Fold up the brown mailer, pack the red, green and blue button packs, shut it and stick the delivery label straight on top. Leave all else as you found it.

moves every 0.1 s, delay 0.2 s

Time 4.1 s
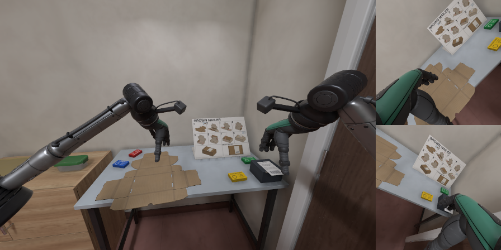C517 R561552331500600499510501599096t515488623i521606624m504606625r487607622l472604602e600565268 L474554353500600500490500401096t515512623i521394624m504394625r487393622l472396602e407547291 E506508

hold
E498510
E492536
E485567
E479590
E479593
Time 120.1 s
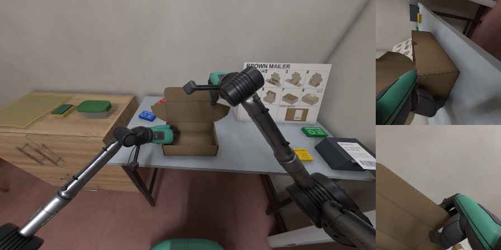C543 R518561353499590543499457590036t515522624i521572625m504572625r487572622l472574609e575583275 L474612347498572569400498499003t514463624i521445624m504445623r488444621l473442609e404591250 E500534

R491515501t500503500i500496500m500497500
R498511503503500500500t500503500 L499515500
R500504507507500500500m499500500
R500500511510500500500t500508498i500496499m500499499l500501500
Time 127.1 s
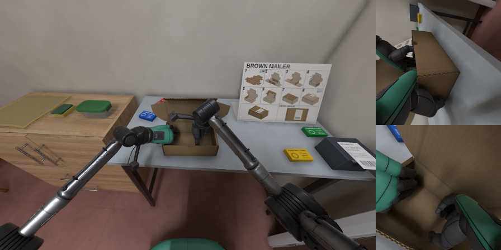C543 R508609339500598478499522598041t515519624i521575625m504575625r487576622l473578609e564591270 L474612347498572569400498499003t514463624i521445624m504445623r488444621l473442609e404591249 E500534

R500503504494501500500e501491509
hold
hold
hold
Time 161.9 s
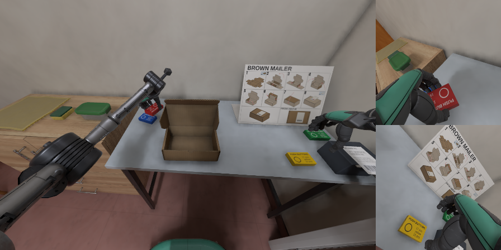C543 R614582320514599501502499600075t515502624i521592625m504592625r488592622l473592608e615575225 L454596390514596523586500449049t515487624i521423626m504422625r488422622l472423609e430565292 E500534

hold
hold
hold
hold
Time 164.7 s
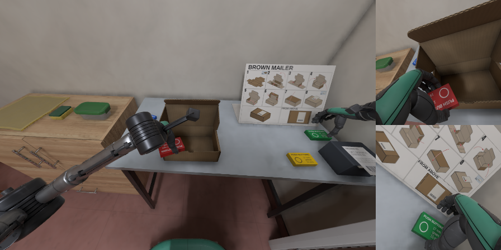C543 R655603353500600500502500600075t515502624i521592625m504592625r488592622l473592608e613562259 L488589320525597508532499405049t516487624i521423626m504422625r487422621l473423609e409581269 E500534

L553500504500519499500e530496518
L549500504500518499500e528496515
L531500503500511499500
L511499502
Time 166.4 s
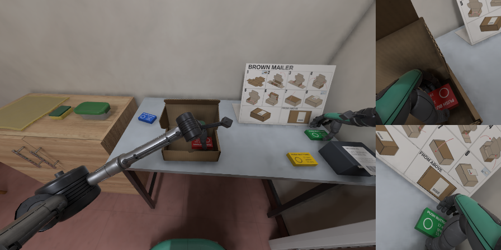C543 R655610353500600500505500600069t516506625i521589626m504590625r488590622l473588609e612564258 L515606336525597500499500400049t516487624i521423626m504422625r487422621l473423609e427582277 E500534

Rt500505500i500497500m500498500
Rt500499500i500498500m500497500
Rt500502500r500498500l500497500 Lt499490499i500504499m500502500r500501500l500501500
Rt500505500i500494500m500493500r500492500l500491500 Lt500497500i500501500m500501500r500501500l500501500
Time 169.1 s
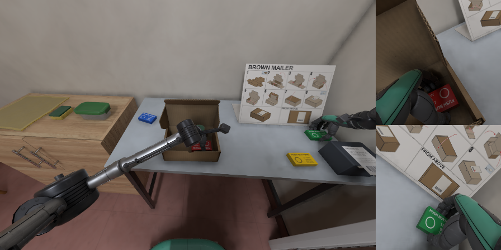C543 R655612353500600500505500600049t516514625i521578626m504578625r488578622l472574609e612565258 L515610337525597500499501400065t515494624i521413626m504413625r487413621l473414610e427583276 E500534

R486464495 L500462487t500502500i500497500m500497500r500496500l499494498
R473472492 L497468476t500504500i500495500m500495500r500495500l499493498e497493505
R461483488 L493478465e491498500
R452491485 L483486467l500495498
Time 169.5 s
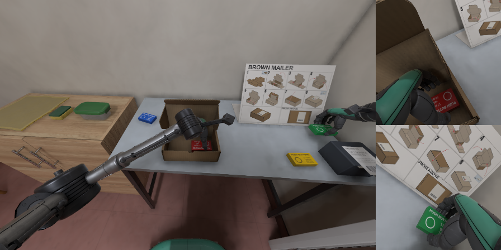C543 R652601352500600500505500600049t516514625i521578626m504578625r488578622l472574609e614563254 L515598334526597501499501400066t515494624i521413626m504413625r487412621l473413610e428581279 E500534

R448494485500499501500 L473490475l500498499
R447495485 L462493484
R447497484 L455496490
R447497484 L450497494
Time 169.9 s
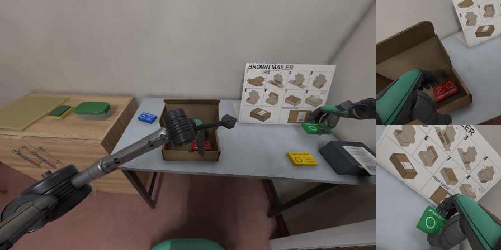C543 R634595346501600501505499600049t516514625i521578626m504578625r488578622l472574609e617567242 L509590321526597501499501400074t515498624i521409626m504408625r487408621l473408608e421580277 E500534

R447496484e496510489 L450497496499501500500e453488473
R447496484t499512498 L450497497499502501500e453482471
R448496485500499500500 L450497499500503502500
R448496485 L452498505500504503500
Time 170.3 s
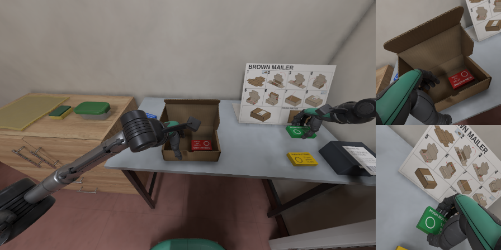C543 R612594339500600501505499600049t516514625i521578626m504578625r488578622l472574609e617570234 L489588318526597500499501400074t515498624i521408626m504408625r487408621l473410609e403578267 E500534

R448497484499499501500 L453498511500505504500
R448497484 L454498517501505504500
R448496485 L455498521501505504500
R448496485 L458498524501505504500
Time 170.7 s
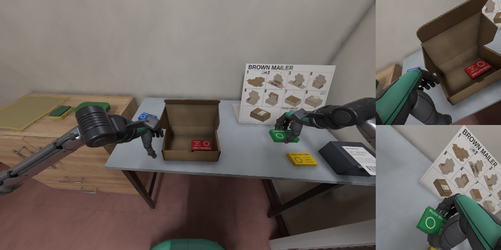C543 R590592333500600501504499600049t515514624i521578626m504578625r488578622l472574609e616573233 L469587319522598499493501400074t515498624i521408626m504408625r487408621l473410609e386569254 E500534

R448496485 L462499527501505504500
R448497484500499500500 L472502533501505503500
R448497484 L483504540501505503500
R449496485 L493506546501505504500
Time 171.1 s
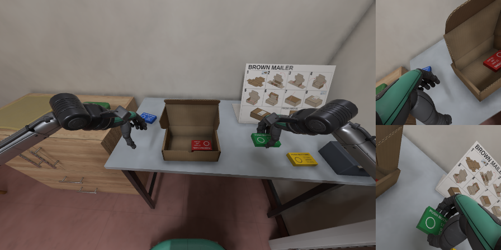C543 R568591326500600500504500600049t515514624i521578626m504578625r488578622l472574609e613576238 L451587329516599499485501401074t515498624i521408626m504408625r487408621l473410609e379560248 E500534

R448496486 L497507549501505504500
R448497488499499501500 L499508550501505504500
R447498491 L499508550501505504500
R447499497 L499508549501505504500
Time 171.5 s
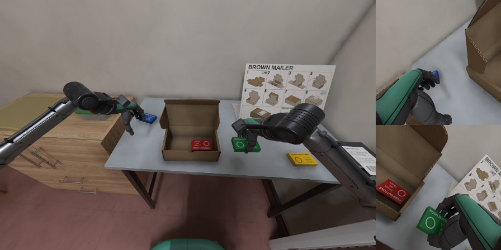C543 R546589319501600501503499600049t515514624i521578626m504578625r488578622l472574609e605582248 L445589347512599498477501403074t515498624i521408626m504408625r487408621l473410609e386565258 E500534

R446501502 L499508549502505504500
R446502504 L499509548502505504500
R446502505500499501500 L500512544502505504500
R446502506 L501520535502505504500
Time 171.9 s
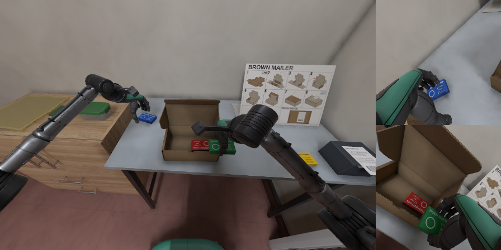C543 R524589318500600500502500600049t515514624i521578626m504578625r488578622l472574609e588587262 L444592368507600498470500405074t515498624i521408626m504408625r487408621l473410609e399566273 E500534

R446502506 L501526524502505504500
R446501505e460490523 L500519512
R449500504e470481525 L500508504501501502500
R468500502e484484517 L501501500
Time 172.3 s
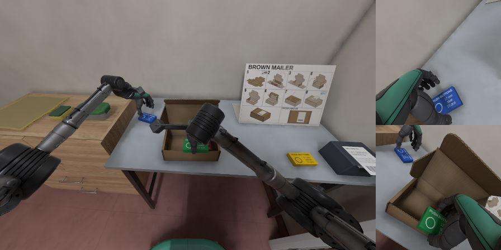C543 R501590320500600500502500600049t515514624i521578626m504578625r488578622l472574609e569587273 L443600383502600499462499407074t515498624i521408626m504408625r487408621l473410609e410564282 E500534

R489500501
hold
hold
hold
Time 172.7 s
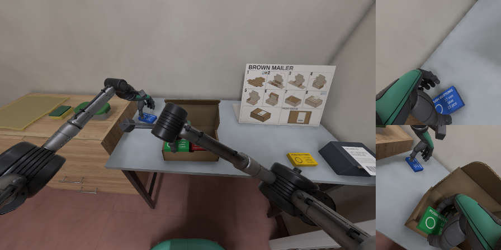C543 R487590321501600500501500600049t515514624i521578626m504578625r488578622l472574609e561582280 L444603385500600499462499408074t515498624i521408626m504408625r487408621l473410609e412564283 E500534

hold
R502505519500499500500e508490508
R504513536e511486510 L500501499
R504524536 L499508500500499500500
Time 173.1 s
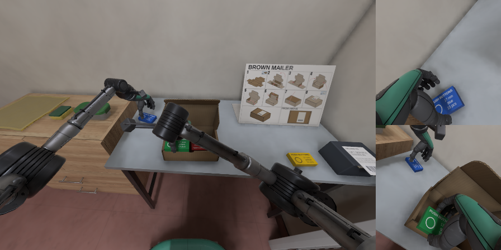C543 R487590321500600500501500600049t515514624i521578626m504578625r488578622l472574609e561582280 L444603385500600500462500408074t515498624i521408626m504408625r487408621l473410609e411564283 E500534

R502533524 L498515501501498499500t500498500i500502500m500502500r500502500l499499500
R500536512 L498520500501498499500t500496500i500501500m500501500
R500534505500500500500 L499519499500499500500t500491500i500503500m500502500r500505500l499501500
R500526502 L500515499t500497500i500504500m500504500
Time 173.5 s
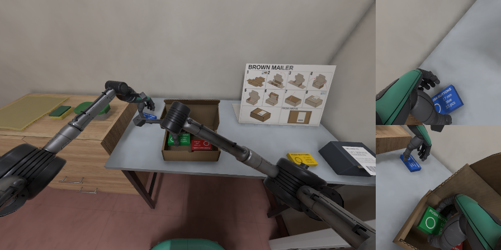C543 R488599334500600500501500600049t515514624i521578626m504578625r488578622l472574609e564580281 L443606384500600500463500407074t515498624i521409626m504409625r487408621l473410609e411566282 E500534

R501517501 L500508500t500498500i500502500m500502500
R501507500 Lt500494500i500504500m500504500
R500502499 Lt500501500i500501500m500501500
Lm500501500
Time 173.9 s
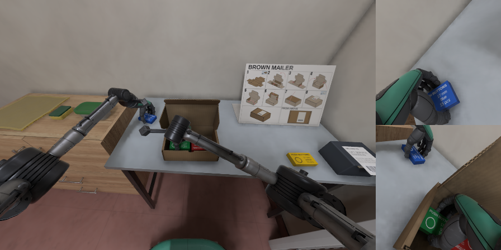C543 R488611336500600500501500600049t515514624i521578626m504578625r488578622l472574609e565583278 L443612384500600500464500407065t515492624i521413626m504412625r487413621l472411609e412568281 E500534

Rt500509499i499495499m500498499 Lt500499500i500502500m500503500r500503500l500504500
Rt500503500i500498500m500499500r500499500 Lt500494500i500508500m500508500r500509500l500510500
Rt500499500i500501500m500501500r500501500l500501500 Lt500499500i500503500m500504500r500505500l500505500
Rt500499500i500501500m500501500r500502500l500502500 Lt500495500i500502500r500505500l500504500
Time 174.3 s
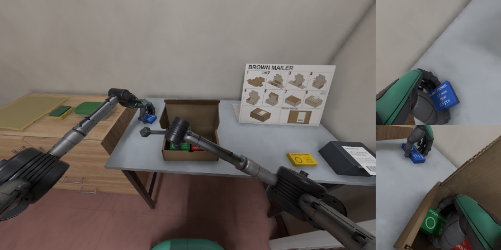C543 R488611336500600500501500600050t515514624i521578626m504578625r488578622l472574609e565583278 L443612385500600500464500407062t515492624i521414626m504414625r487414621l472412609e412568281 E500534

Rt500499500i500502500m500502500r500503500l500503500 Lt500490499i500504499m500502499r500504500l500503500
Rt500498500i500503500m500503500r500503500l500503500 Lt501487498i500506499
Rt500495500i500506500m500506500r500506500l500507500 Lt500489499r500501500
Rt500494500i500507500m500507500r500507500l501509500 Lt500489499i500506500m500504500r500502500l500502500
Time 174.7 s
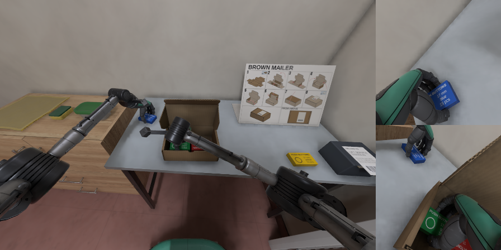C543 R488611336500600500501500600053t515512624i521580626m504580625r487580622l472576609e565583278 L443612385500600500464500407052t515486624i521419625m504419625r487420621l472419609e412568281 E500534

Rt500496500m500505500 Li500507500
Rl501504500
hold
Rl500501500
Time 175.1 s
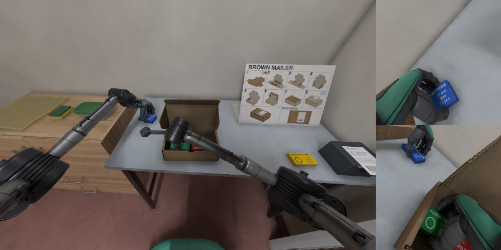C543 R488611336500600500501500600065t515506624i521587626m504587625r487587622l473586609e565583278 L443612385500600500464500407049t516484624i521420625m504420625r487421622l472423609e412568281 E500534

R500500500l500502500
Rl499502500
Rl499502500
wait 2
R500488499 L500489500
R500475497e499492508 L500477499e493491501
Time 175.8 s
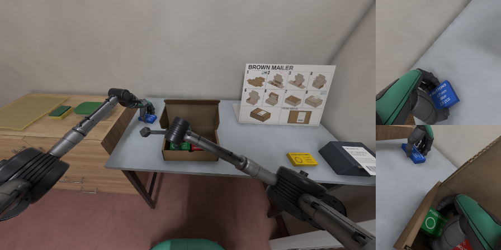C543 R488611336500600500501500600066t515506624i521587626m504587625r487588622l472589609e565583278 L443612385500600500464500407049t516485624i521420625m504420625r487421622l472423609e412568281 E500534

R500462493e498488511 L501465495501498500500
R500458487t500504500i500499500m500497500r500497500l500499500 L501461487500495500500
R501465475t500509500i500493500m500492500r500492500l500493500 L501464475500494500500
R505476464t500513500i500489500m500488500r500488500l500490500 L502472463499494500500
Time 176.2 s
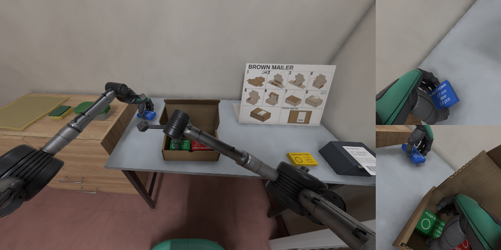C543 R488602334500600500501500600066t515506624i521587626m504587625r487588622l472589609e564580280 L443604384500600500465500406049t516485624i521420625m504420625r487421622l472423609e409565281 E500534

R517485465t500512500i500489500m500488500r500488500 L503479455499494500500
R529490474t500503500i500495500m500495500r500495500l500493499 L504480452500494500500t499489498r501502500
R541494483t500502500i500495500m500497500r500497500l500496500e536501488 L504481451499494500500
R548496489t500499500i500498500l500497500 L504482451499494499500
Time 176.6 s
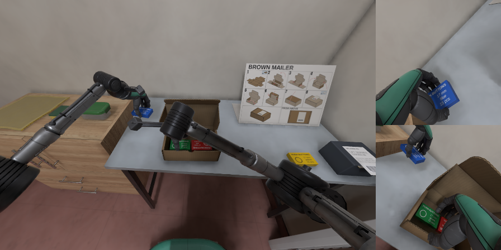C543 R491591322500600501501499600044t515518624i521577626m504576625r487577622l472579610e566580280 L444591370500600501473501404049t516485624i521420625m504420625r487421622l472423609e400565274 E500534

R552496492t500505499i500496499m500498499 L504482451499494499500
R552497494t500502500i500499500m500499500r500499500 L504482451499495500500e479489479
R552497495t500503500i500497500m500499500 L505483452499495500500
R552497498t500500501i500501500 L508487454498494500500
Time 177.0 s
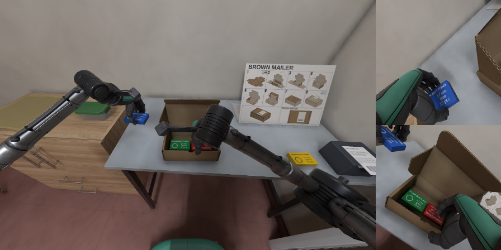C543 R510589317500600500501500600039t515519624i521573626m504573625r487574622l472575609e583581273 L446584350500600501482501402049t515485624i521420625m504420625r488421622l472423609e389564263 E500534

R551497506500496500500 L516497460498494500500
R550498514501491500500i500501500e547475463 L525507467499494500500
R549499519502487501500m500501500 L534515473499494500500
R549499521502485501500 L539518477499495500500
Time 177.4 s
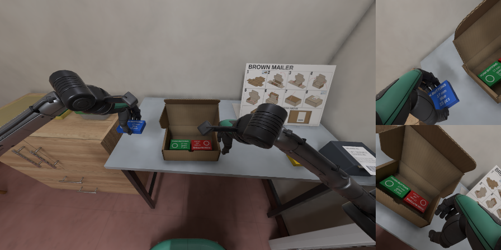C543 R531587317499600500498500600036t515521625i521572625m504572625r487573622l472575609e603576260 L449579331500600501490501400049t515485624i521420625m504420625r488421622l472423609e384560257 E500534

R548498522502484501500 L542518482499496500500
R548497523502483502500 L545515488500497500500
R548498523502483502500 L548509495
R548498523503483502500 L550505501
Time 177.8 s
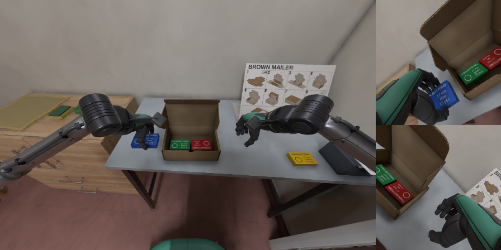C543 R552587325498600502478498597037t515521625i521572625m504573625r487573622l472575609e619563244 L465586321500600500498500400049t515485624i521420625m504420625r488421622l472423609e391568263 E500534

R547498523503484502500 L551503504e545507529
R545498523502484501500 L551502505e546503527
R536500522502483501500 L551502505e547502523
R521501521502483501500 L548502505e544501518
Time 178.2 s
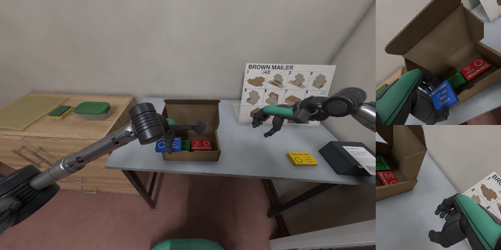C543 R572586335494600504455494589037t515521625i521572625m504573625r487573622l472575609e624554238 L486589321500600500500500400049t515485624i521420625m504420625r488421622l472423609e410574275 E500534

R496502519502483501500 L531501503
R473502518502483501500
R457503518502483501500
R451503519502483501500
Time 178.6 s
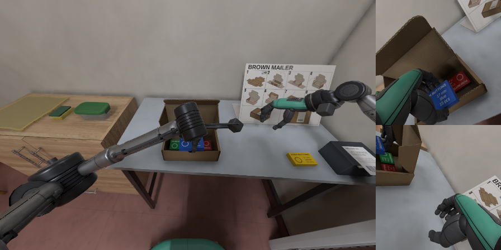C543 R580587344490599504435490575037t515521625i521572625m504573625r487573622l472575609e619560246 L504590323499600500500500400049t515485624i521420625m504420625r488421622l472423609e426575283 E500534

R451504519502483502500
R452505519502483502500
R453507520502484502500 Lt501489499r500502499
R454510521502484502500
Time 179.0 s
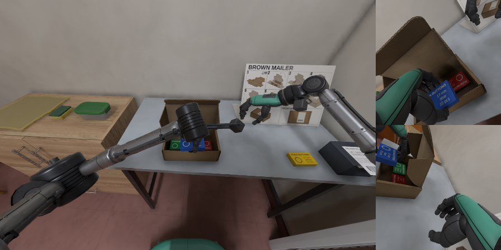C543 R561588352487599504418487556037t515521625i521572625m504573625r487573622l472575609e608567261 L504590323500600500499500400049t515485624i521420625m504420625r488421622l472423609e427575283 E500534

R455512522502483502500
R454513521502483502500
R453514515503484501500
R452514509503484501500
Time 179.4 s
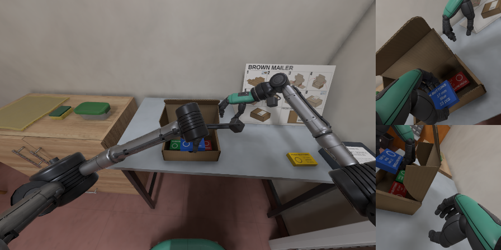C543 R542592361483598502407483533037t515521625i521572625m504573625r487573622l472575609e593569276 L504590323500600500499500400049t516485624i521420625m504420625r488421621l472423609e427575283 E500534

R452514503502484502500
R454513500502485502500
R471509499502490501500
R489503500
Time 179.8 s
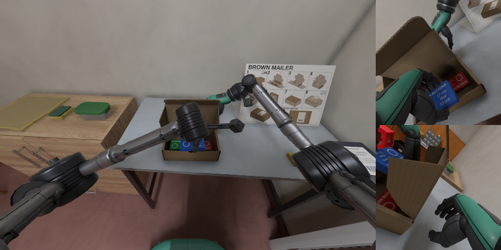C543 R521598365480598501402480510037t515521625i521572625m504573625r487573622l472575609e576566287 L504590323500600500499500400049t516485624i521420625m504420625r488421621l472423609e427575283 E500534

hold
R501499499
hold
hold
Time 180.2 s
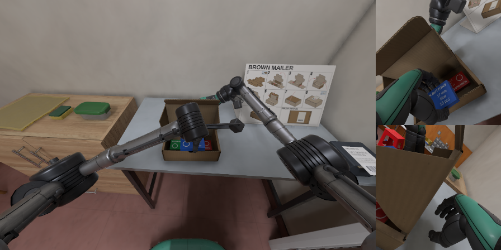C543 R514601365479598500402479500037t515521625i521572625m504573625r487573622l472575609e570565289 L504590323500600500499500400049t516485624i521420625m504420625r488421621l472423609e427575283 E500534

L499506519
L499513536
L500520535500501500500
L500523523
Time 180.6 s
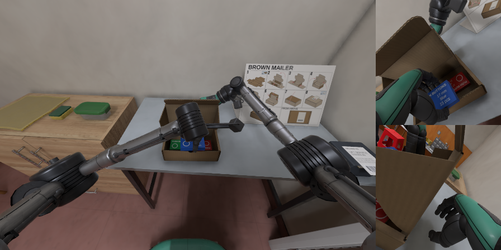C543 R514600365479598501402479501037t515521625i521572625m504573625r487573622l472575609e570566289 L504591325500600500499500400049t516485624i521420625m504420625r488421621l472423609e427575283 E500534

L500525512
L500523506
L500519502
L500513500t499491499i500504499m500502499r500501500
